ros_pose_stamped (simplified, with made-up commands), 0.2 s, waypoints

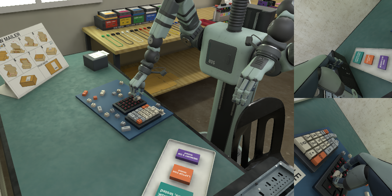R 450 -207 67, 0 -1 -100, 100 1 0, 8, tips 12 24 105, 13 51 106, 6 37 58, -8 35 51. L 440 280 309, 0 0 -100, -100 0 0, 81, tips 13 10 103, 18 -89 104, 3 -89 105, -11 -90 102. Base. Camera 1069 533 686, -57 -62 -55, -74 67 2
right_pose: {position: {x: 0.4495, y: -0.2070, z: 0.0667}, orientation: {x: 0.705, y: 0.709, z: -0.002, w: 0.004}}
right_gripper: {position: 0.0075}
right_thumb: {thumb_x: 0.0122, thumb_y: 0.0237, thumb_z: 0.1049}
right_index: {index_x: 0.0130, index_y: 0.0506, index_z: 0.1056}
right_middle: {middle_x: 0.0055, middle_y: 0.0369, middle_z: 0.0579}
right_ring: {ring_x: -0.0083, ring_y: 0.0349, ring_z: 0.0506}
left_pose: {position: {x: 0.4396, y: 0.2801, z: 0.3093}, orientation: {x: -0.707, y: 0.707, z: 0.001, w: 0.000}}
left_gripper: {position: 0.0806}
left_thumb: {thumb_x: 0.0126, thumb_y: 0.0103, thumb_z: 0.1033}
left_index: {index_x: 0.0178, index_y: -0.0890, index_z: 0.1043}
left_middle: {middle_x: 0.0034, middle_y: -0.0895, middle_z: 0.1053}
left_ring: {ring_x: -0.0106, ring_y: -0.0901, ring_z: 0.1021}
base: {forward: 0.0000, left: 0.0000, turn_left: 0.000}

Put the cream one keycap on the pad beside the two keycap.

right_pose: {position: {x: 0.4491, y: -0.2059, z: 0.0638}, orientation: {x: 0.706, y: 0.708, z: -0.009, w: -0.004}}
right_gripper: {position: 0.0000}
right_thumb: {thumb_x: 0.0124, thumb_y: 0.0283, thumb_z: 0.1038}
right_index: {index_x: 0.0135, index_y: 0.0471, index_z: 0.1046}
right_middle: {middle_x: 0.0054, middle_y: 0.0368, middle_z: 0.0585}
right_ring: {ring_x: -0.0083, ring_y: 0.0350, ring_z: 0.0505}
left_pose: {position: {x: 0.4396, y: 0.2807, z: 0.3091}, orientation: {x: -0.707, y: 0.707, z: 0.001, w: 0.000}}
base: {forward: -0.0001, left: -0.0001, turn_left: 0.000}
